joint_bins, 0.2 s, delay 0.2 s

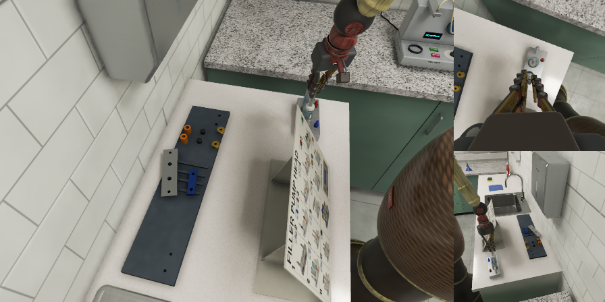R joints 23 5 42 107 -36 18 71, 461 -239 179, 11 -24 -96, -88 -47 2, 9. Torso joints 434. Base. Camera 480 479 779, 21 -56 -81, -94 -33 -1

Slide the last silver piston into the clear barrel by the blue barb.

128 128 132 125 124 126 132 0 128 128 128 128
